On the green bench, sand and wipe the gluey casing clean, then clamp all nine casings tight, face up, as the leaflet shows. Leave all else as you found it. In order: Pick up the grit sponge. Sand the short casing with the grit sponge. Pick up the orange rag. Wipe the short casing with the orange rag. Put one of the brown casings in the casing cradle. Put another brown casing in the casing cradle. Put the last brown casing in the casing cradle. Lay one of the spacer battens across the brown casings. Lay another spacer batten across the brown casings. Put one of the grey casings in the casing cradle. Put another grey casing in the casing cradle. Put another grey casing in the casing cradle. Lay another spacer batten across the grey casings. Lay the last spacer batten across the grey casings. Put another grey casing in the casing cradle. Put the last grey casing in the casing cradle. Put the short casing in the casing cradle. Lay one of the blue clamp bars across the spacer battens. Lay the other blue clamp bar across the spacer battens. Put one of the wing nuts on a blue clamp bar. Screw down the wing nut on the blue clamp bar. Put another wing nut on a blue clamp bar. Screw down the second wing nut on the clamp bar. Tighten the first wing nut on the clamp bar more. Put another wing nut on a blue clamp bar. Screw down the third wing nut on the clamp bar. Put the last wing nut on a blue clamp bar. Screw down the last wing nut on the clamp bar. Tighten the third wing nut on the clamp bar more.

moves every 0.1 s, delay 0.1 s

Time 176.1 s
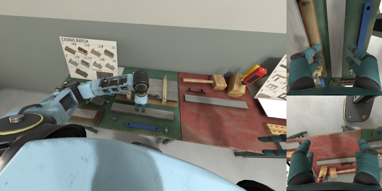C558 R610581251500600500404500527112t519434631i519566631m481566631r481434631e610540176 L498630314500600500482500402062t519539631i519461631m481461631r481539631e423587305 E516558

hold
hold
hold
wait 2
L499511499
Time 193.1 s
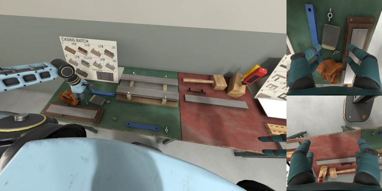C558 R610581251500600500404500527112t519434631i519566631m481566631r481434631e611540176 L410628328500600501486501401063t519540631i519461631m481461631r481539631e378539267 E516558

L443506464
L446505465
L455504471
L466503478
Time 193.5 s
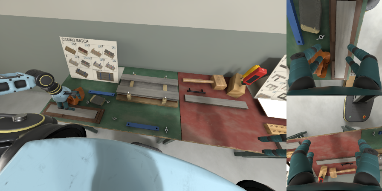C558 R610581251500600500404500527112t519434631i519566631m481566631r481434631e611540176 L390630316501600501486501401063t519540631i519461631m481461631r481539631e379530255 E516558

L480502487
hold
hold
hold
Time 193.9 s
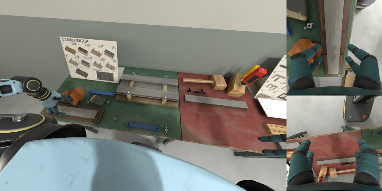C558 R610581251500600500404500527112t519434631i519566631m481566631r481434631e611540176 L381631310501600500486501401063t519540631i519461631m481461631r481539631e380527251 E516558

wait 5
L501500500
L502500500
hold
hold
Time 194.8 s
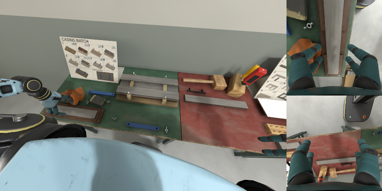C558 R610581251500600500404500527112t519434631i519566631m481566631r481434631e611540176 L382631310500600500487500401063t519540631i519461631m481461631r481539631e380527251 E516558

hold
L500507501
L499515502
L499523502500501500500
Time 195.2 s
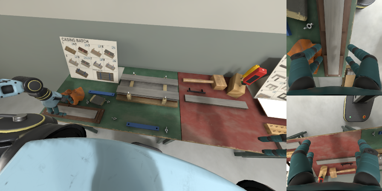C558 R610581251500600500404500527112t519434631i519566631m481566631r481434631e611540176 L382632310500600500486500401063t519540631i519461631m481461631r481539631e380527252 E516558

L499526502
L499526502
L500524501
L500521500
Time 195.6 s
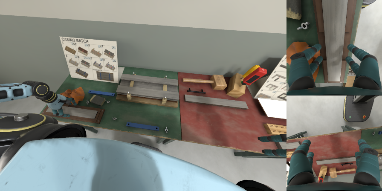C558 R610581251500600500404500527112t519434631i519566631m481566631r481434631e611540176 L381641311501600500486500401063t519540631i519461631m481461631r481539631e379532256 E516558

L501517499
L500511499
hold
hold
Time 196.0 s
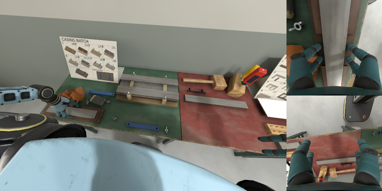C558 R610581251500600500404500527112t519434631i519566631m481566631r481434631e611540176 L382647311500600500486500401063t519540631i519461631m481461631r481539631e378535260 E516558

Lt500494500i500506500m500506500r500494500
Lt500496500i500505500m500505500r500495500
Lt500486499i500521497m500521497r500479497
Lt500495500i500505500m500505500r500495500
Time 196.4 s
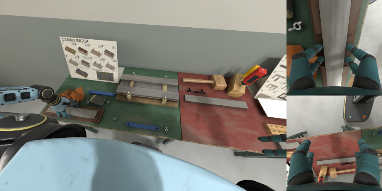C558 R610581251500600500404500527112t519434631i519566631m481566631r481434631e611540176 L381647311500600500486500401055t519536631i519465631m481465631r481535631e378535260 E516558

Li500505499m500505499r500495499
Lt500485497i500523494m500523494r500476494
Lt500473492i500540484m500540484r500460484
Lt500469489i500546479m500546479r500453479
hold
Lr500455479
hold
Lt500471490
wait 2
L501488500
L504477501
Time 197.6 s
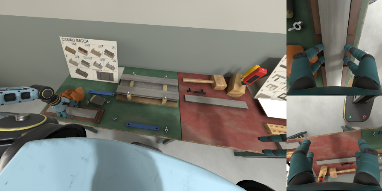C558 R610581251500600500404500527112t519434631i519566631m481566631r481434631e611540176 L381647311500600500486500401048t519532630i519467631m481468631r481532631e378535260 E516558

L516466505
L531463509
L546466514t500519507i500473510m500476508r500524508
L554472517t500518507
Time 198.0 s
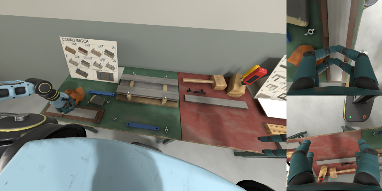C558 R610581251500600500404500527112t519434631i519566631m481566631r481434631e611540176 L388636313500600501486501401000t519510624i519499620m481495623r481505623e379531257 E516558

L541483514t500517507r500523508
L522492507t500507502
hold
hold
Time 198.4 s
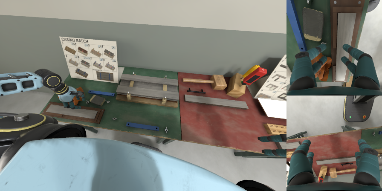C558 R610581251500600500404500527112t519434631i519566631m481566631r481434631e610540176 L400630317500600500486500401040t519528631i519472631m481472631r481528631e379532258 E516558

L490500495500500500500t500502500i500497500m500497500r500503500
L479500492t500511500i500489500m500489500r500511500
L464500487
L455500483
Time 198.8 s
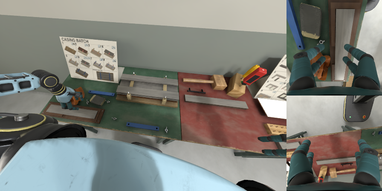C558 R610581251500600500404500527112t519434631i519566631m481566631r481434631e610540176 L396630316500600500486500401052t519534631i519466631m481466631r481534631e379531257 E516558

L456500483
L465500487
L480500493
L491500497
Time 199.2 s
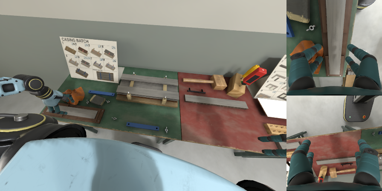C558 R610581251500600500404500527112t519434631i519566631m481566631r481434631e611540176 L382630311500600500486500401062t519539631i519461631m481461631r481539631e380527252 E516558

hold
hold
hold
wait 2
L500507500
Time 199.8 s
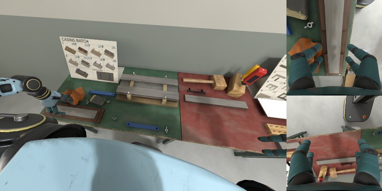C558 R610581251500600500404500527112t519434631i519566631m481566631r481434631e611540176 L381630311500600500486500401062t519539631i519461631m481461631r481539631e380527252 E516558

L500516500
L500524500
L501528500
L500527500
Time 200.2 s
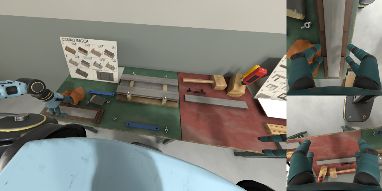C558 R610581251500600500404500527112t519434631i519566631m481566631r481434631e611540176 L381636311500600500486500401062t519539631i519461631m481461631r481539631e379529254 E516558

L501524500
L500521500
L501518499
L500512499
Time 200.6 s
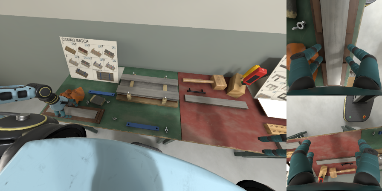C558 R610581251500600500404500527112t519434631i519566631m481566631r481434631e611540176 L381645311500600500486500401062t519539631i519461631m481461631r481539631e378533259 E516558

hold
hold
Lt500494500i500505500m500505500r500494500
Lt500490500r500490500
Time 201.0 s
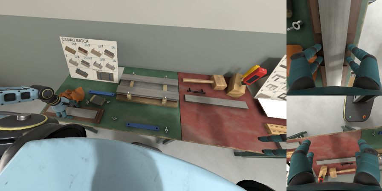C558 R610581251500600500404500527112t519434631i519566631m481566631r481434631e611540176 L381647311500600500486500401062t519539631i519461631m481461631r481539631e378535260 E516558

Lt500495500i500505500m500505500r500495500
Li500505500m500505500r500495500
Lt500495499i500509499m500509499r500492498
Lt500481496i500527494m500527494r500473493
Lt500470490i500542484m500542484r500458482
Lt500468489i500546480m500546480r500454479
hold
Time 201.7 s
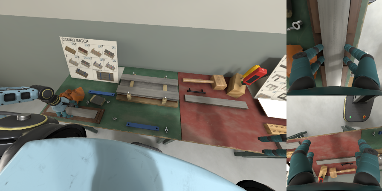C558 R610581251500600500404500527112t519434631i519566631m481566631r481434631e611540176 L381647311500600500486500401048t519531630i519466631m481466631r481531631e378535260 E516558

Lt500470489i500546479r500456479
hold
Lt500471489i500545480m500545480r500457480
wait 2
L500492500
L500483500
L501471500
L504463501
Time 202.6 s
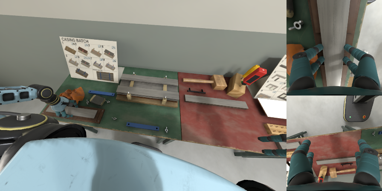C558 R610581251500600500404500527112t519434631i519566631m481566631r481434631e611540176 L381645311500600500486500401048t519530630i519466631m481466631r481531631e379533259 E516558

L517464505
L532468510
L547476515e499503501
L556480518e498510510
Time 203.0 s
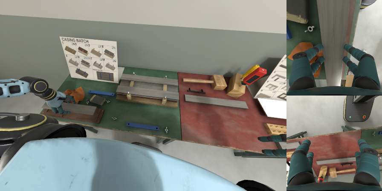C558 R610581251500600500404500527112t519434631i519566631m481566631r481434631e611540176 L386633313500600500486500401048t519530630i519466631m481466631r481531631e380528255 E516558

L561484521
L562485521500500499500
L563485521
L563484520
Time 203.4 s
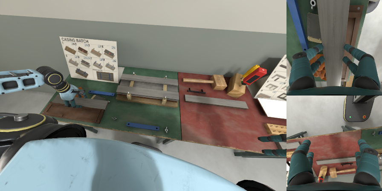C558 R610581251500600500404500527112t519434631i519566631m481566631r481434631e611540176 L406627319500600500486500401048t519530630i519466631m481466631r481531631e379533260 E516558

L563485520
L563485520
L563487521
L563488521
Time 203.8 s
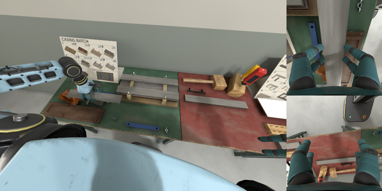C558 R610581251500600500404500527112t519434631i519566631m481566631r481434631e611540176 L428622327500600500486500401048t519530630i519466631m481466631r481531631e379544272 E516558

L564490521
L564492521
L564494520e542537548
L564496520e548530546
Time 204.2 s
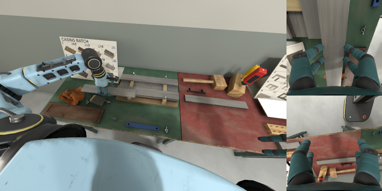C558 R610581251500600500404500527112t519434631i519566631m481566631r481434631e610540176 L450618334500600500486500401048t519530630i519466631m481466631r481531631e388561289 E516558

L564497520t499472490e553524543
L564498520e555519538
L564499520
L564499520
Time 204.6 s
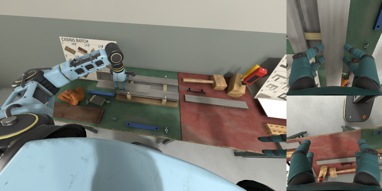C558 R610581251500600500404500527112t519434631i519566631m481566631r481434631e610540175 L472617342500600499486499401048t518530630i519466631m481466631r481531631e406570304 E516558

L564499520
L563500520
L558503519
L551507516
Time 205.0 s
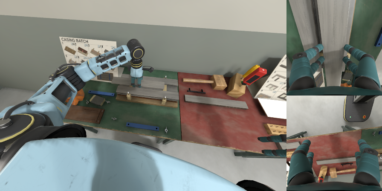C558 R610581251500600500404500527112t519434631i519566631m481566631r481434631e610540175 L494617349500600499486499401048t518530630i519466631m481466631r481531631e427573314 E516558

L534514511
L518520506502500499500
L505517503
L499510501
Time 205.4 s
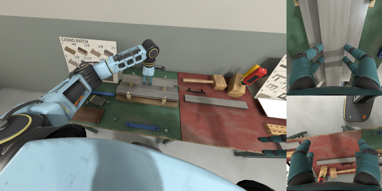C558 R610581251500600500404500527112t519434631i519566631m481566631r481434631e609540175 L508621353499600499486499401048t518530630i519466631m481466631r481531631e442574316 E516558

hold
hold
hold
hold
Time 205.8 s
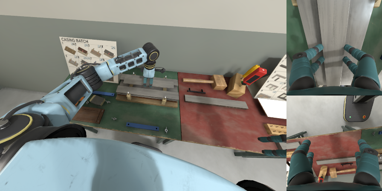C558 R610581251500600500404500527112t519434631i519566631m481566631r481434631e610540175 L509624354500600500486500401048t518530630i519466631m481466631r481531631e442575316 E516558

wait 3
L498499499
L497499499
hold
hold
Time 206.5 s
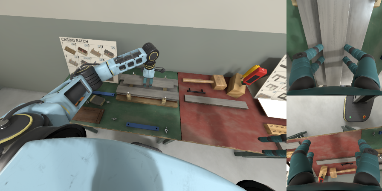C558 R610581251500600500404500527112t519434631i519566631m481566631r481434631e610540175 L508624354500600501486501401048t518530630i519466631m481466631r481531631e442575316 E516558

L498499499
hold
hold
L499505497
L499511496499500500500
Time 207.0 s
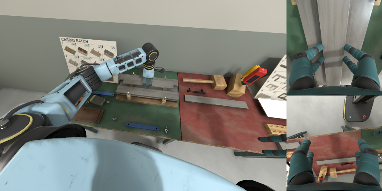C558 R610581251500600500404500527112t519434631i519566631m481566631r481434631e610540175 L508624354500600500486501401048t518530630i519466631m481466631r481531631e441575316 E516558

L499514496
L499513498t500478494i500536487m500536487r500466487
Lt500492499i500513498m500513498r500488498
L499503499t500501500i500499500m500499500r500501500
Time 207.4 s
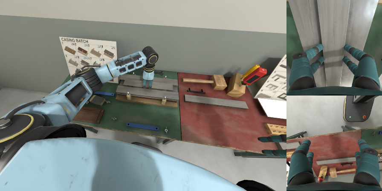C558 R610581251500600500404500527112t519434631i519566631m481566631r481434631e610540175 L508629353500600499486499401048t518531630i519466631m481466631r481531631e442576315 E516558

Lt500503500i500497500m500497500r500503500
Lt500504500i500495500m500495500r500504500
hold
Lt500503500i500499500m500499500r500504500
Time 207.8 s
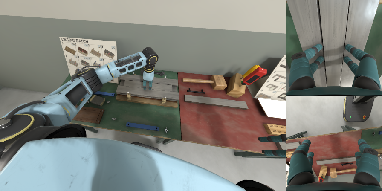C558 R610581251500600500404500527112t519434631i519566631m481566631r481434631e610540175 L508629353500600500486500401056t518534630i519462631m481462631r481534631e442577315 E516558

Lt500503500
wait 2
L499489499
L496480499t500494501i500506500m500506500r500494500
L484476498501500500500t500488501i500512500m500512500r500488500e484491503
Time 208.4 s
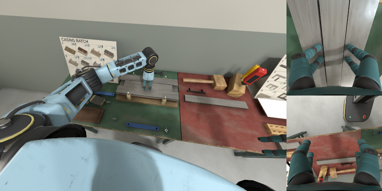C558 R610581251500600500404500527112t519434631i519566631m481566631r481434631e610540175 L508629353500600500486500401060t518538630i519462631m481462631r481537631e442577315 E516558

L470480498i500512500m500512500e472491501
L454486497t500496499i500507499m500507499r500493499
L442491496t500486496i500522494m500522494r500478494
L435494495t500495499i500506499m500506499r500494499
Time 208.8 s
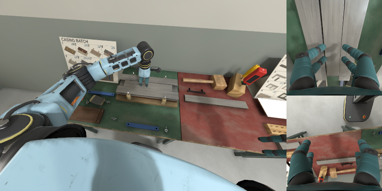C558 R610581251500600500404499527112t519434631i519566631m481566631r481434631e610540175 L500621352500600501486501401038t518527631i519473631m481473631r481527631e433574315 E516558

L433495495t500487497i500517495m500517495r500483495
L433497495t500506502i500492503m500492503r500509503
L434500495
L434504496i500489503
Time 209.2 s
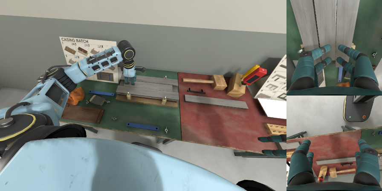C558 R610581251500600500404500527112t519434631i519566631m481566631r481434631e610540175 L478620351501600501486501401015t518517629i519486628m481486628r481514628e414572309 E516558

L434508496
L435513495r500502500
L437517495m500499500
L439521495
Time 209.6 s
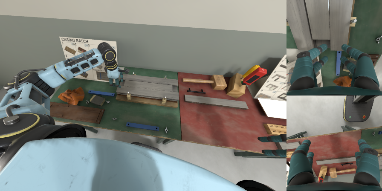C558 R610581251500600500404500527112t519434631i519566631m481566631r481434631e610540175 L456622350501600501486501401034t518525631i519475631m481476631r481525631e398568299 E516558

L444523496
L454521497
L466517497
L481510498
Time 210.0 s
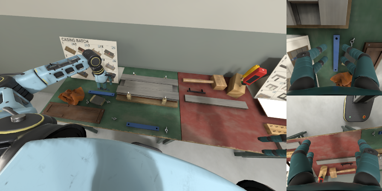C558 R610581251500600500404500527112t519434631i519566631m481566631r481434631e610540176 L436630349500600500486500401034t518525631i519475631m481475631r481525631e389563289 E516558

hold
L498500499
hold
hold
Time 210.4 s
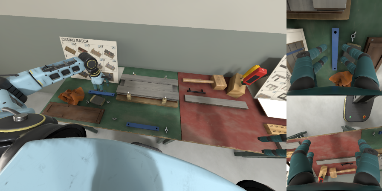C558 R610581251500600500404500527112t519434631i519566631m481566631r481434631e610540176 L432632348500600500486500401034t518525631i519475631m481475631r481525631e387562287 E516558

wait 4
L501500499
hold
hold
L500499499
hold
hold
L500507499
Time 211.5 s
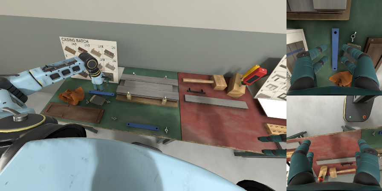C558 R610581251500600500404500527112t519434631i519566631m481566631r481434631e610540176 L432632348500600500486500401034t518525631i519475631m481475631r481525631e388562288 E516558

L500516499
L500526499
L499530499
L499529499e505508504
